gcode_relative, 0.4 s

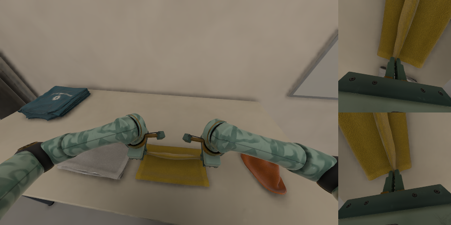R 425 -103 892, 22 1 -98, 97 3 22, 4. L 421 152 892, 23 1 -97, -97 -4 -23, 4. Base. Head 7 40. Camera 167 10 1341, 76 9 -64, 12 -99 0

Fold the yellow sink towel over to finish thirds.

T1 G91 G1 X-18.9 Y-0.6 Z-23.7 A0.5 B-2.5 C0.0 S1.3
T2 G91 G1 X-17.8 Y-0.3 Z-24.1 A0.3 B-2.7 C0.0 S1.3
